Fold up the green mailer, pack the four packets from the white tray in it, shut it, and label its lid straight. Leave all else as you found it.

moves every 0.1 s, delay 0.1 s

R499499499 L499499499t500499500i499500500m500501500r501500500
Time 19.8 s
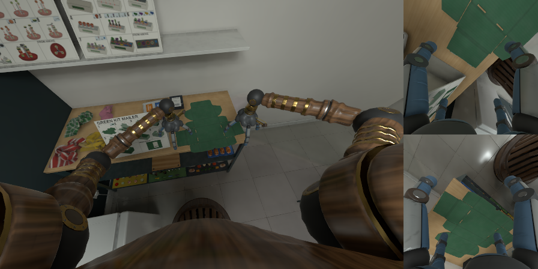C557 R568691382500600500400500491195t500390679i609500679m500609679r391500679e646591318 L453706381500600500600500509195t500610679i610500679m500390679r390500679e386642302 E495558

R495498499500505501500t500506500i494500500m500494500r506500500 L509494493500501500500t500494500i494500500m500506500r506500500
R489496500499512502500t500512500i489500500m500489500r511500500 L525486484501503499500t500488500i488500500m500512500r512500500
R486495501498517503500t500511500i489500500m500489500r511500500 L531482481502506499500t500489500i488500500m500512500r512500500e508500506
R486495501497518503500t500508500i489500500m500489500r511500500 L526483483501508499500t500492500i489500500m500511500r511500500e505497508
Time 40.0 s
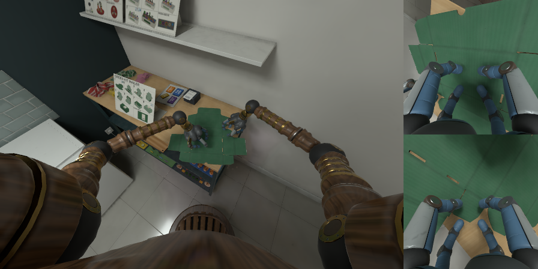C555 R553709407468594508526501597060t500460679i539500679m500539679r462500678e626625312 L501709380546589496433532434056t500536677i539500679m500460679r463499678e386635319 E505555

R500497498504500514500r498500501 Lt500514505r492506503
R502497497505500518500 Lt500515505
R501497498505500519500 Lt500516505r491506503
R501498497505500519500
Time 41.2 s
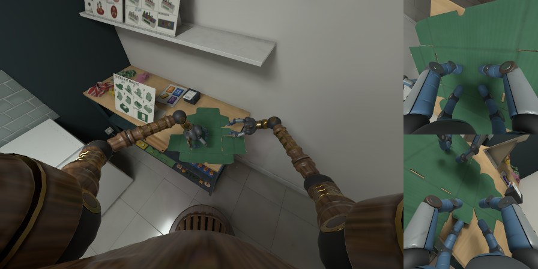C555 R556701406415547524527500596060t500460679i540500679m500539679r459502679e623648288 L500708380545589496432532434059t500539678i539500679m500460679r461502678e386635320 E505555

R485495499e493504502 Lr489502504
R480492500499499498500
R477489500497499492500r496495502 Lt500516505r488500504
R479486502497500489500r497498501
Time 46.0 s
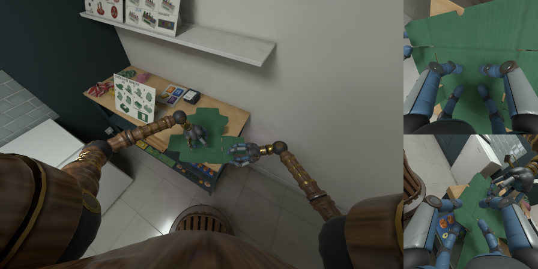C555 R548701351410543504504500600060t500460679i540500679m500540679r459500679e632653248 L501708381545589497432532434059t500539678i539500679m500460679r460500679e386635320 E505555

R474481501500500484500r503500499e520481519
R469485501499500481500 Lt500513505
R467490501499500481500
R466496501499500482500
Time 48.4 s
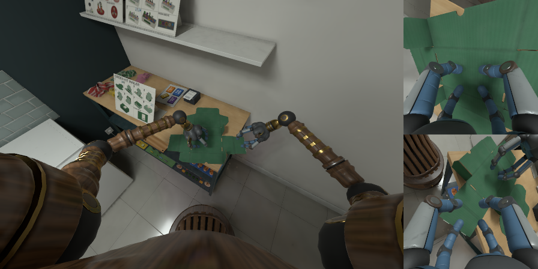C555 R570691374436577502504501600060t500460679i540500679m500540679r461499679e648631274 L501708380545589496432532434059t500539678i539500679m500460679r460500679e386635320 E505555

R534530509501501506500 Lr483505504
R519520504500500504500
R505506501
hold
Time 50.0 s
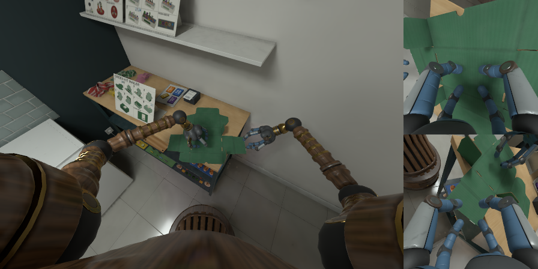C555 R581702378429570503504500600060t500460679i540500679m500540679r461499679e644636274 L501708380545589496432532434059t500539678i539500679m500460679r460500679e386635320 E505555

R497519501500501513500
R491516501501501512500
R486511500501500510500e486510507
R484502500500500507500
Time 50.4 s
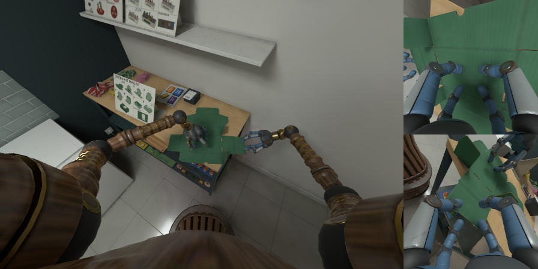C555 R578710378416554504504500600060t500460679i540500679m500540679r461499679e636643275 L500708380545589496432532434059t500539678i539500679m500460679r460500679e386634320 E505555

R487494500500500505500
R491486500501500505500 Lr484507504
R495481500501500506500
R497479500500500505500r500501500
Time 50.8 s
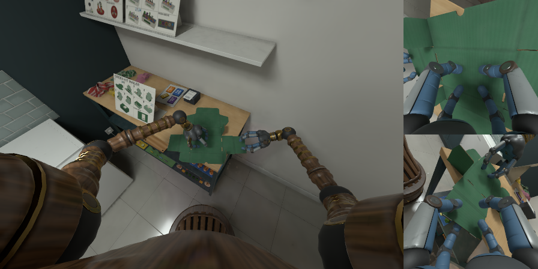C555 R574706378411546504504500600060t500460679i540500679m500540679r461499679e633646275 L501708380545589496432532434059t500539678i539500679m500460679r460500679e386635320 E505555

R495479500500500504500 Lt500510504
R490479500500500498500e507494498
R485479500499500492500e513489498
R482478500499500489500
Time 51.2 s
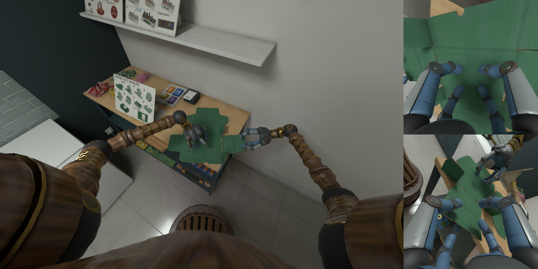C555 R571698379410544504504500600060t500460679i540500679m500540679r460500679e635645274 L500708380545589496432532434059t500539678i539500679m500460679r460500679e386635320 E505555

R480477500500500489500
R477475501500500489500
R473475501500500489500
R470476501500500490500r501500500e509481517
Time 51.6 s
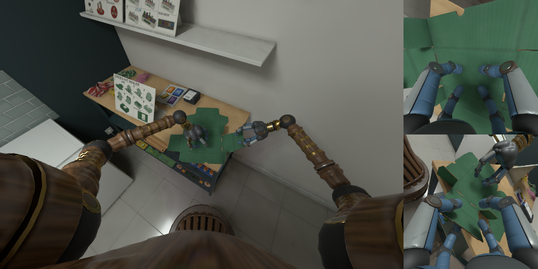C555 R562687379421561504504500600060t500460679i540500679m500540679r459500679e641639274 L501708380545589496432532434059t500539678i539500679m500460679r460500679e386634320 E505555

R468477501499500491500
R467480501499500492500r502499500
R465483501500500492500
R464487501500500492500e497485528
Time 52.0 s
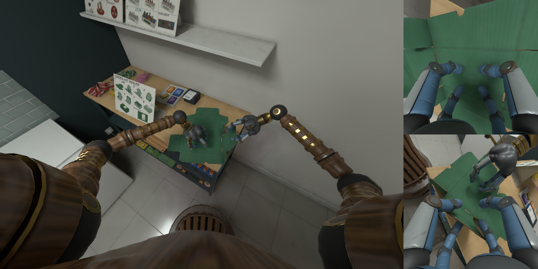C555 R549679380430572503505500600060t500460679i540500679m500540679r460500679e644631283 L501708380545589496432532434059t500539678i539500679m500460679r460500679e386635320 E505555

R463490501500500492500e494484531
R463493501500500492500e490486533
R465494501500500492500e487487532
R481485500r503500499e494487521 Lr484508504
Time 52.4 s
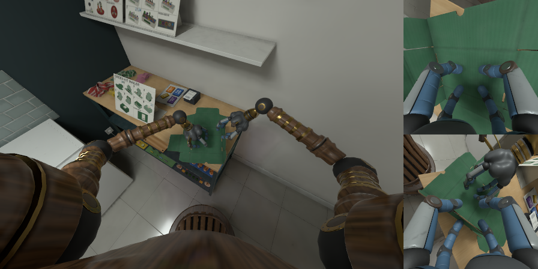C555 R533675380441580502504500600060t500460679i540500679m500540679r459500679e641624296 L501708380545589496432532434059t500539678i539500679m500460679r460500679e386634320 E505555

R498474499501499499500
R506474499502496500500
R503481500504493500500
R498490500507489499500
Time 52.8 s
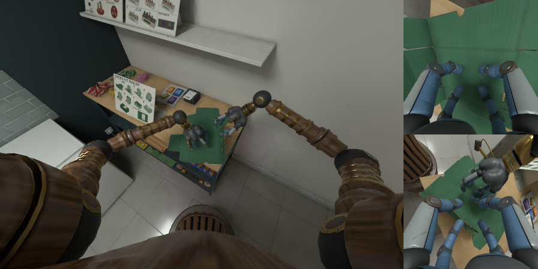C555 R532665380443582502500498600060t500460679i540500679m500540679r461500679e641618302 L501708380545589496432532434059t500539678i539500679m500460679r460500679e386635320 E505555

R495496500509486499500r499500500
R494499500510485499500
R494500500510485499500
R494500500510485498500e498494508
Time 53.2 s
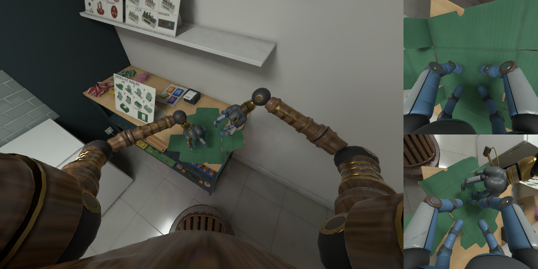C555 R530664380444583502479484597060t500460679i540500679m500540679r461500679e641616304 L501708380545589496432532434059t500539678i539500679m500460679r460500679e386635320 E505555

R495501500510485498500e498493508
R494501500510485498500
R494500500510485498500
R494500500510484498500
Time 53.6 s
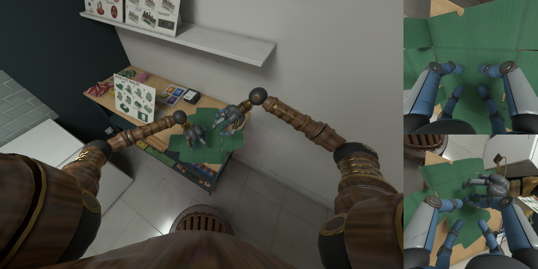C555 R527664380446584502457471585060t500460679i540500679m500540679r461500679e640614306 L501708380545589496432532434059t500539678i539500679m500460679r460500679e386635320 E505555

R495501500510485499500
R497501499506492499500
R499500499502498500500 Lr484509504
hold
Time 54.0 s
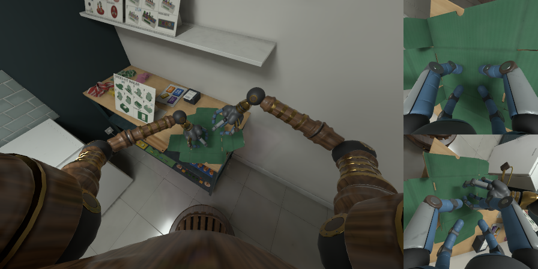C555 R526664380447585502443462573060t500460679i540500679m500540679r461500679e639614308 L501708380545589496432532434059t500539678i539500679m500460679r460500679e386635320 E505555

hold
L495497503500498500500
L490484508500497501500
L487477511499494501500
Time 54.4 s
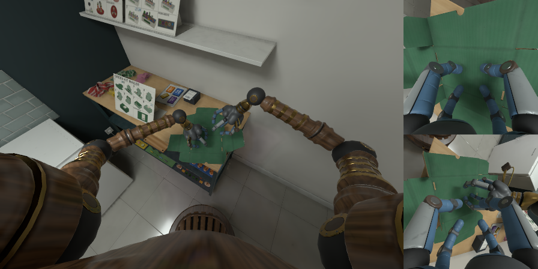C555 R526664380447585502443462573060t500460679i540500679m500540679r461500679e639614307 L499706381544590497432531433066t500546681i539500679m500460679r453506681e386634320 E505555

L487477511498492501500t500495498r504497499e494488506
L486482513496489502500t500492497r512493497
R498502498500500499500 L485488514494486502500r513493496
R491518499500500497500e490500510 L486492514493484502500r509496498
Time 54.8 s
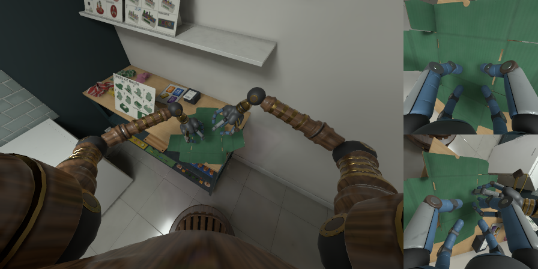C555 R526664380447585503443462573060t500460679i540500679m500540679r461500679e639614307 L493698387542591499442526423062t500542680i539500679m500460679r454503681e383629321 E505555

R484534500499500494500 L485494515494484503500
R481541500500500493500 L485494516494484503500r502499500
R481543499500500494500 L485494516493484503500t500499500
R484543497500500496500e481514509 L485494515493484503500
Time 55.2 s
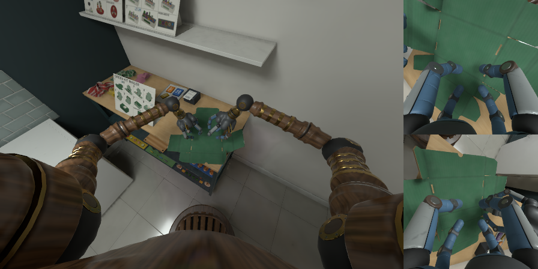C555 R519680380454589501440468573060t500460679i540500679m500540679r461500679e633616311 L487696393539592499462515409061t500540679i539500679m500460679r460500679e383628322 E505555

R487543497501501497500e483515505 L485493515494484503500
R490542497501501498500e484517501 L485493515494484502500
R491540497e484518500 L485496514494485502500
R495534498e487515499 L483505515496489503500
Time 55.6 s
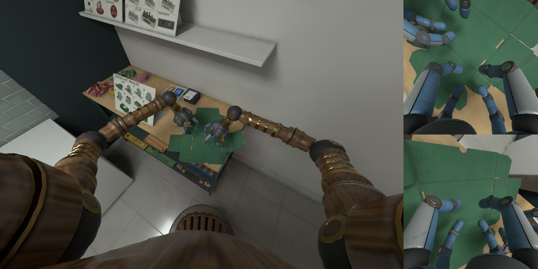C555 R514699379457590501439470574060t500460679i540500679m500540679r461500679e626623313 L480693401536593499486504401060t500540679i539500679m500460679r460500679e383626325 E505555

R497527498 L480514516497492503500
R499520499 L476524516
R500515498 L475529515500498501500e504503501
R500510499r498500501 L483520509
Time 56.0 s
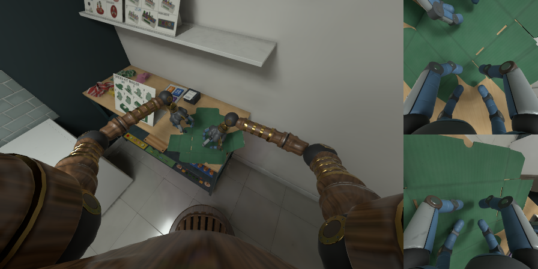C555 R512709379457590501439471574057t500463677i540500679m500540679r462501678e622628312 L470701408533594498495499400060t500540679i539500679m500460679r460500679e384626326 E505555

L494507503501500501500
Rt500494503r497497502
Rt500493504r496497502
R500509500t500492504r495496503
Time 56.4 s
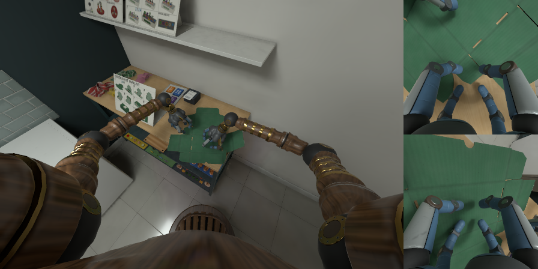C555 R513709379458591501439471574056t500464676i540500679m500540679r463502677e622628314 L467704410533594498496500400060t500540679i539500679m500460679r460500679e385626327 E505555

Rt500491504
Rt500490505r494495503 L500499501
Rt500490505
Rt500489505r493495503
hold
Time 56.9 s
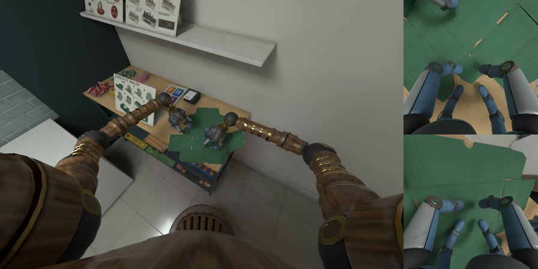C555 R513709380459591501439472574056t500464677i540500679m500540679r463502678e622628314 L467704411533595499496500400060t500540679i539500679m500460679r460500679e385626327 E505555

Rt500488505r492494503
Rt500487505r491494503
L502505500
Rt500486505r490494503 L505514500
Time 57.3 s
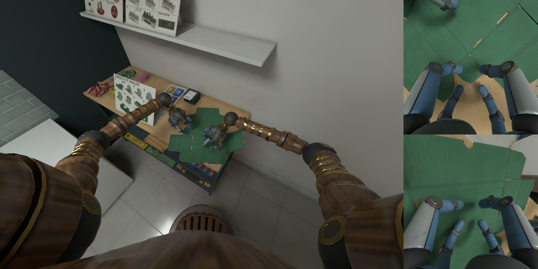C555 R513709380459591500439472574057t500463678i540500679m500540679r463501678e621628314 L467704411533595499496500400060t500540679i539500679m500460679r460500679e385626327 E505555

L509515499
Rt500485505r489494504 L511509499
L508502499500500496500
Rt500484505 L503499499499500488500r499500500
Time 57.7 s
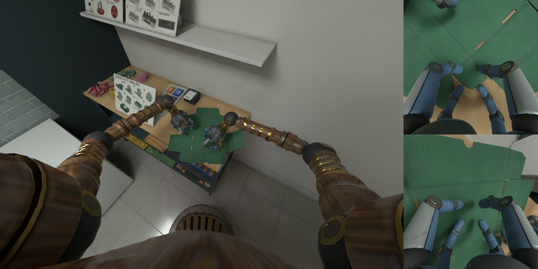C555 R513709380459591500439472574057t500463678i540500679m500540679r463500678e621628314 L470709411532595498496500400060t500540679i539500679m500460679r461500679e388628327 E505555

Rr488495504 L498497499499500483500
Rt500484506 L498497499499500481500e496516482
R500511498501500501500t500484506r487496504 L498497499499500481500
Rt500483506 L499497499499500481500
